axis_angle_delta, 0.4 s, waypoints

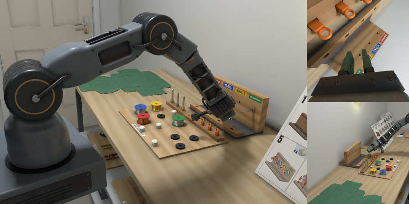R 734 36 896, 72 54 -44, -12 72 68, 24. Base. Camera -59 -633 1314, 53 76 -37, 82 -57 2

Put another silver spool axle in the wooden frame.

position: -1.3 6.6 1.4; rotation: -0.71 0.12 0.69 25.6
